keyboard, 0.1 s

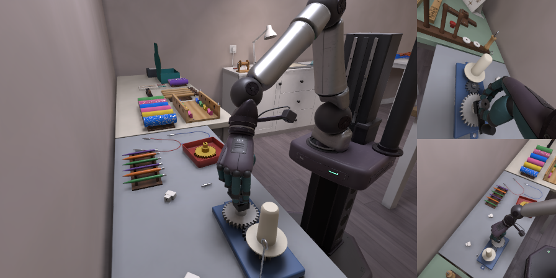R 74 351 430, 1 100 0, -27 0 -96, 18, tips 15 29 124, 25 61 126, 6 63 125, -10 43 56, -22 42 51. Camera 435, -1 43 90, 100 1 0

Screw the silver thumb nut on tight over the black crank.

> e7 x15
